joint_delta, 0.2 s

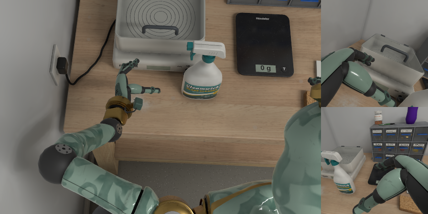R joints 144 86 42 143 70 37 -86, 357 -123 287, 10 75 -66, 99 -13 -1, 81, tips 13 -10 103, 18 89 104, 3 90 105. L joints 107 69 26 108 -52 33 42, 464 252 153, 53 -72 -44, -80 -60 3, 81, tips 13 10 103, 18 -89 104, 3 -89 105. Torso joints 654. Camera -28 224 1155, 38 -1 -93, 4 -100 3

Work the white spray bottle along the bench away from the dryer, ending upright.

L413467557414294475666500
